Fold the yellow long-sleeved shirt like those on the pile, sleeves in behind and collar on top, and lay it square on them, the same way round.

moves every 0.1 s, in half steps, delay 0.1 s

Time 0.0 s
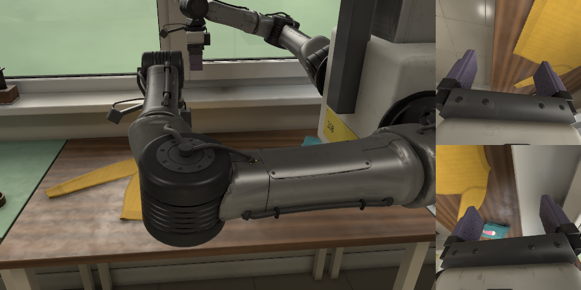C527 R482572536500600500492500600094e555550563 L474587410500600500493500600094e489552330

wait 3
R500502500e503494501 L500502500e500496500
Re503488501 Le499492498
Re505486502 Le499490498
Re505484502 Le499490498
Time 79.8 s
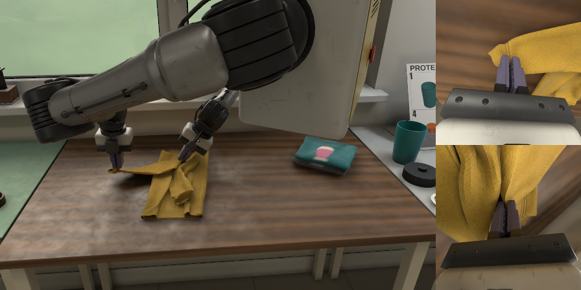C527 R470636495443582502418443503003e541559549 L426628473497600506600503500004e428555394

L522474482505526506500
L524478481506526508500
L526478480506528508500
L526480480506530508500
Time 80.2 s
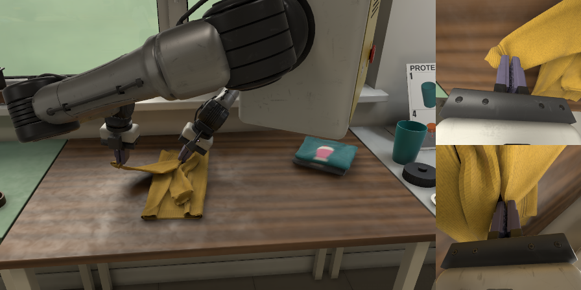C527 R470636495443582502418443503003e541559549 L432622469493599512597510479004e424550386

L526482480507530510500
L526486480509532509500
L528488479509532509500
L528492479507534510500
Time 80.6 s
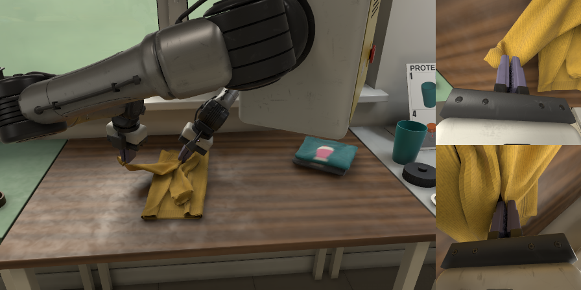C527 R470636495443582502418443503003e541559549 L437618464489597520589518458004e421548380

L528496479507534510500
L528500479510532511500e493492477
L527502478511530513500
L527506478512532514500
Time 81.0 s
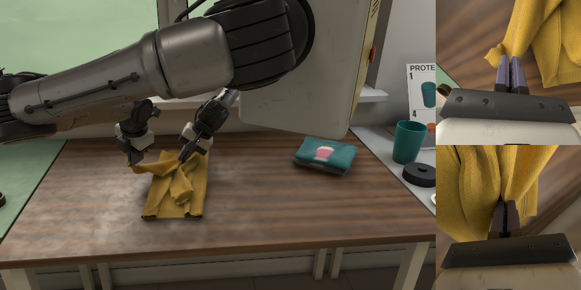C527 R470636495443582502418443503003e541559549 L443618461487595528576528442004e420547376

L527510478513532513500
L525514479513530513500
L525514479512530514500
L524516481511530513500
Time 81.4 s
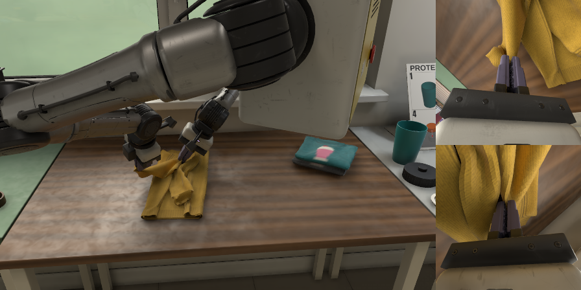C527 R470636495443582502418443503003e541559549 L449620455485590541555542428004e420549369

L524516481511528513500
L521516480511526513500
L521518480511526513500
L521518483514524511500
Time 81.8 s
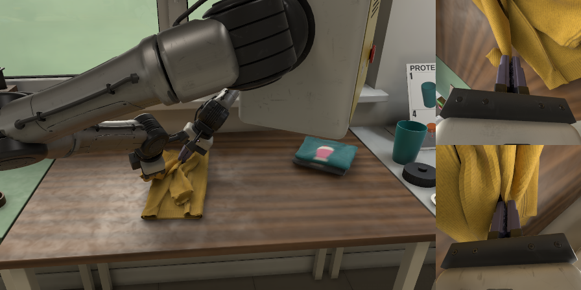C527 R470636495443582502418443503003e541559549 L453623452486586550538551423004e420551365

L519520484516522510500
L517522485516520510500
L513522487515518508500
L513522489513518507500
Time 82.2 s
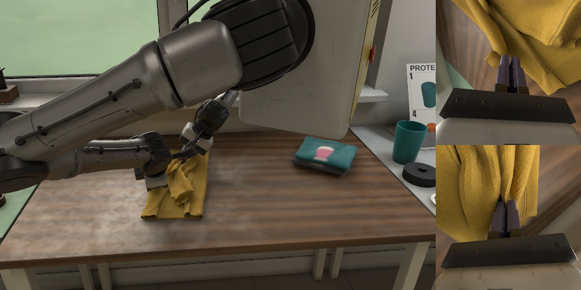C527 R470636495443582502418443503003e541559549 L457628449489578561522562424004e422556359

L513522489513516507500
L511522490513514507500
L511520490512512505500
L506512495506508504500
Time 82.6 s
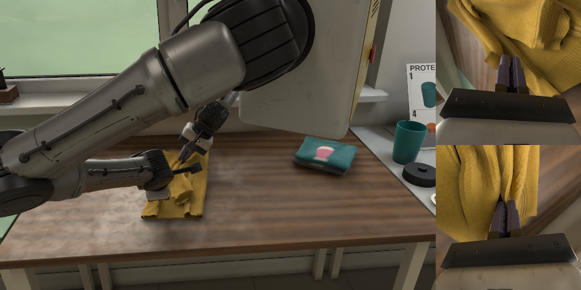C527 R470636495443582502418443503003e541559549 L460633446493571570509570429003e426562352

hold
hold
hold
L502500495e496496500
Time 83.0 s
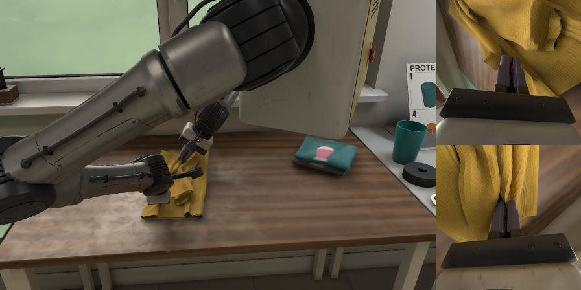C527 R470636495443582502418443503003e541559549 L460633446493571570507571430003e426563351

L502500490
L502502486
L504502485
L504504485
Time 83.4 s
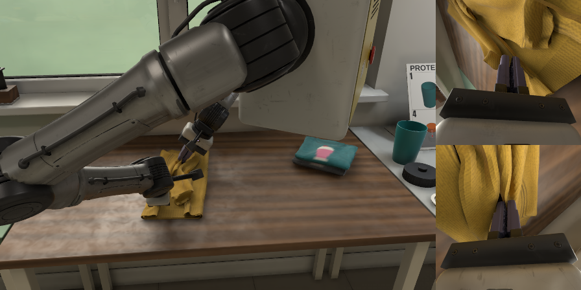C527 R470636495443582502418443503003e541559549 L460634444493571570507571430003e426562350

L503502487
hold
hold
hold
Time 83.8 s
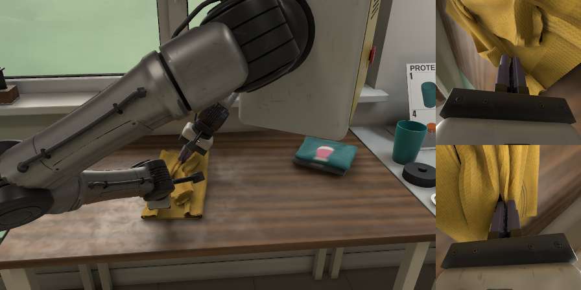C527 R470636495443582502418443503003e541559549 L461634442493571570507571430004e427563348

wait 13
R500500500500500500525 L500502500500500500527
hold
L500500500
hold
hold
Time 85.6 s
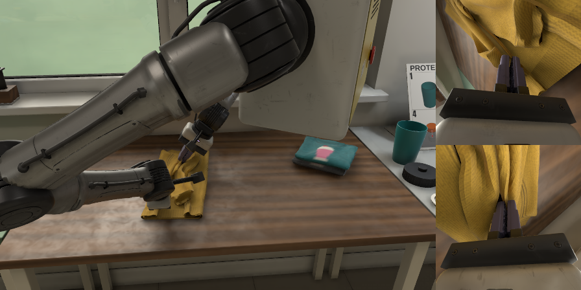C527 R470636495443582502418443503003e541559549 L461634442493571570507571430006e427563348

hold
hold
hold
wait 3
R507490501 L501490488
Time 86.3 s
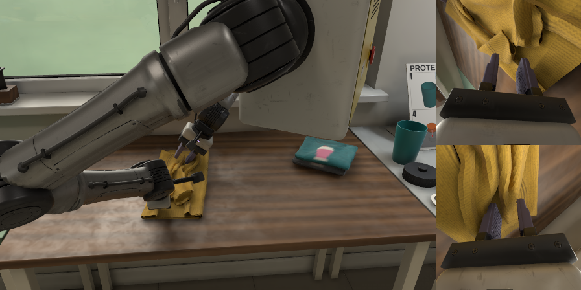C527 R470636495443582502418443503028e541559549 L461634442493571570507571430031e427563348

R520472499 L502476472
R528462497 L503468465
R528462497500502500500e521476514 L504466469
R523466502496506497500 L502468481496502500500
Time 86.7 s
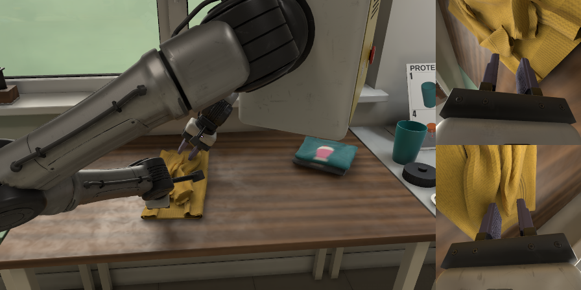C527 R474630494443582502418443504028e545555552 L461629437493571570507571429031e426559341

R517472503492514493500 L496472493490502498500
R514476502490520489500 L495476503486504498500
R513476503489522487500 L494476505484504499500
R515478504489522487500 L488476508482504500500
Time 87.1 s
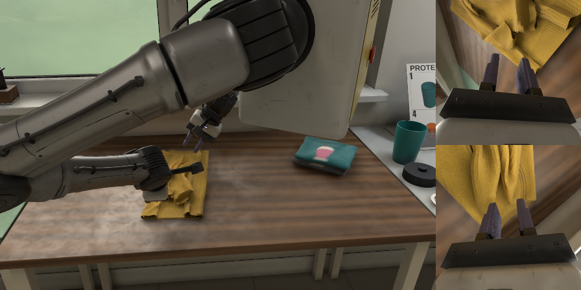C527 R477625495447585504416447514028e547553553 L461624435495575566507566425031e423553344

R513480504488524486500 L487478509481504498500
R513480503487524487500 L483478511481504498500
R511482504487526487500 L481478512481504498500
R512484505486526485500 L481480516481504498500
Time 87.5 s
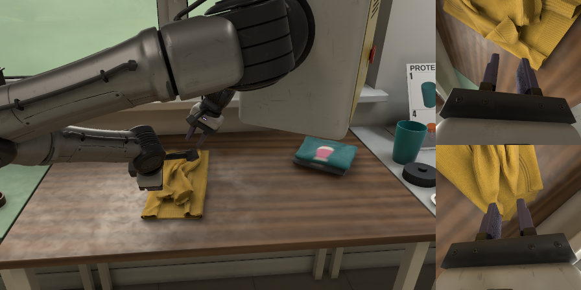C527 R481620495457590504416459535028e548550554 L458618437498584554505554416031e417538355

R512486505486526485500 L482484518481504498500
R512488505487528484500 L480484519479506499500e494450550
R511492504487528484500 L484486517479506499500e497456548
R511494504487530488500 L485488519482504500500e499460547
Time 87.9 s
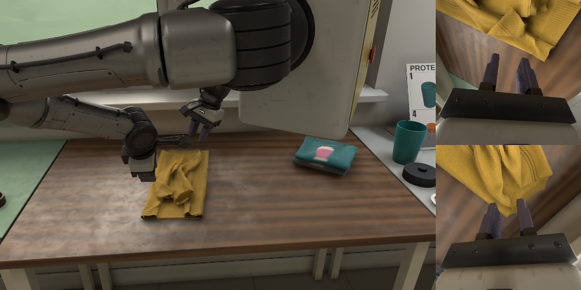C527 R483617497469595503421473555028e548548555 L454615441500591542502542409031e415527366

R513494507489532492500 L487490522487502500500e501474538
R513494507492534493500 L487490524488502499500e502488526
R511496508493534495500 L489490523489502501500e503488528
R509496509493534495500 L488490526489502501500e504484536
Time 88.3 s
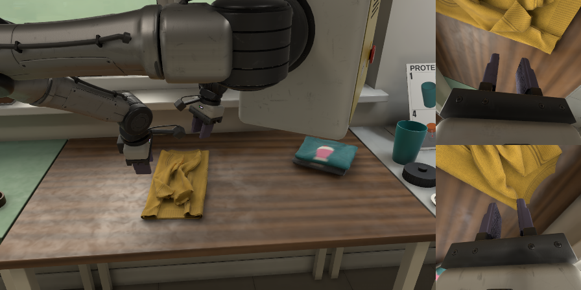C527 R486616498475597502435482574028e550548555 L451613445502595532500532405031e415523373

R510496511495534494500 L487490529489502501500
R509496509493534495500 L489492528489502501500
R509496509493532495500e505494502 L489492528489502501500
R507496510493530495500 L490494530489502501500
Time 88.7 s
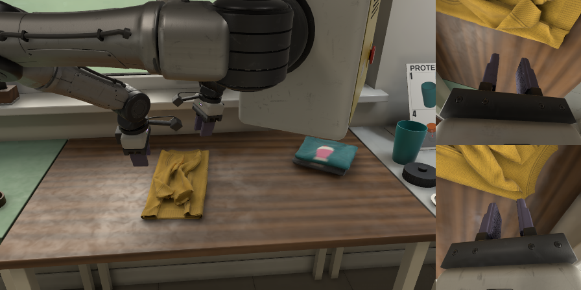C527 R488615500480598503455488589028e552548555 L448611451501597525499525403031e416519381

R505498511496530496500 L489496532490502503500
R507498510496530496500 L491496531492502502500
R507498510493528495500 L492496529491500500500
R505498511494526496500 L492496529491500500500
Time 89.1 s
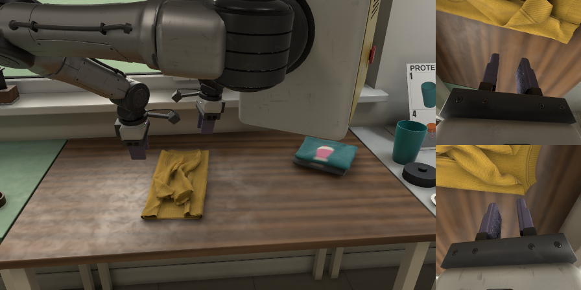C527 R489614502484599503473493596028e553547556 L447610457501598519497519402031e418517387

R505500511496524496500 L493496530492502502500
R506500508496524496500 L493498526494502501500
R504500507496522496500 L495498525494502501500
R504500507496520497500 L494500523494500501500
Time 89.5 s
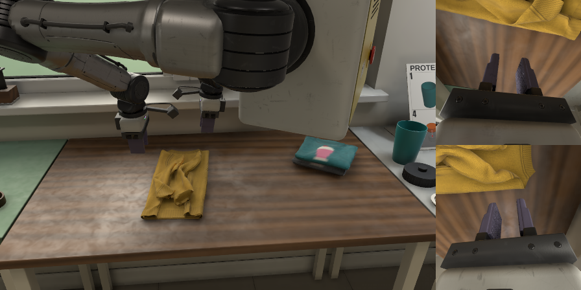C527 R490614504487599502491497600028e555547556 L445609463501599513497513401031e420517394

R504500507496518497500 L496500522494500501500
R503500505497512499500 L498500514
hold
L499500503
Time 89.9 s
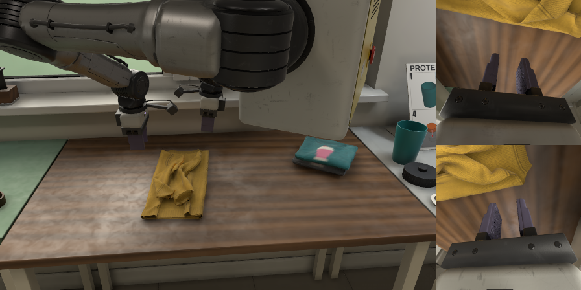C527 R491614505489599500504500600028e556547556 L444609467500600509496509400031e422518398

hold
L500500500
R497500499 L498500496 B500500499
R496500496 L496500493 B500500497
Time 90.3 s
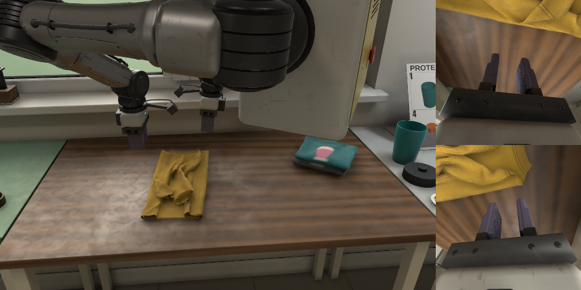C527 R491614505489599501504500600028e556547556 L444609467500600509496509400031e422518398

R490500494500498500500 L494500492500498500500 B500500494
R487500493500496500500 L492500488500496500500e497492495 B500500491
R483500493500494500500 L489500483500494500500 B500500488
R479500490500494500500 L487500479500494500500 B500500485
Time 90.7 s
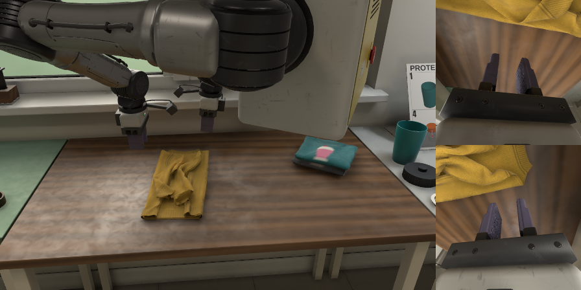C527 R490614505489599501504500600028e557547555 L444609467500600509496509400031e421517399

R478500487500494500500 L487502475500494500500 B500500483
R474498484500492500500 L486498471500492500500 B500500481
R472500485500492500500 L483498470500492500500 B500500479
R470500484500490500500 L480500470500492500500 B500500478
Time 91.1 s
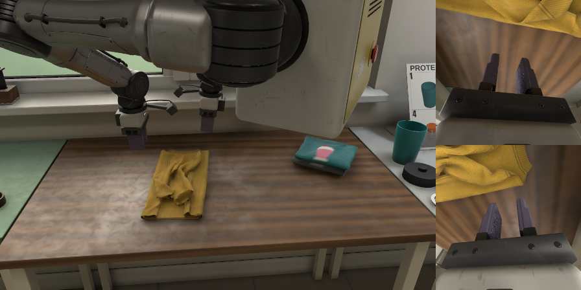C527 R490614505489599501504500600028e558549554 L444609467500600509496509400031e419516400

R470500484500490500500 L482502469500490500500 B500500477
R469500482500490500500 L481500467500490500500 B500500477
R469500482500490500500 L484500468500490500500e489490474 B500500477
R469500482500492500500 L482500469500492500500 B500500477
